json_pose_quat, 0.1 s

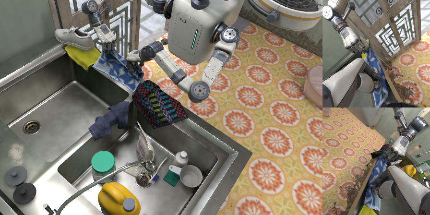R 270 -326 318, 1 0 -100, 1 100 0, 0, tips 14 41 124, 19 55 126, 4 53 126, -13 47 122, -28 49 109. L 270 -142 312, 0 0 -100, 2 100 0, 0, tips 15 -36 125, 21 -51 126, 4 -51 126, -12 -47 122, -28 -49 109. Camera 989 425 1232, -53 -28 -80, -60 79 12
{"right": {"position": [0.270, -0.326, 0.318], "rotation": [0.004, 0.005, 1.000, -0.001], "gripper": 0.000, "thumb": [0.014, 0.041, 0.124], "index": [0.019, 0.055, 0.126], "middle": [0.004, 0.053, 0.126], "ring": [-0.013, 0.047, 0.122], "little": [-0.028, 0.049, 0.109]}, "left": {"position": [0.270, -0.142, 0.312], "rotation": [0.002, 0.012, 1.000, 0.000], "gripper": 0.000, "thumb": [0.015, -0.036, 0.125], "index": [0.021, -0.051, 0.126], "middle": [0.004, -0.051, 0.126], "ring": [-0.012, -0.047, 0.122], "little": [-0.028, -0.049, 0.109]}}

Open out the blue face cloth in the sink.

{"right": {"position": [0.265, -0.326, 0.315], "thumb": [0.019, 0.074, 0.108], "index": [0.020, 0.035, 0.117], "middle": [0.005, 0.042, 0.120]}, "left": {"position": [0.274, -0.142, 0.309], "rotation": [0.001, 0.012, 1.000, 0.002], "thumb": [0.019, -0.071, 0.108], "index": [0.019, -0.031, 0.117], "middle": [0.005, -0.042, 0.121]}}
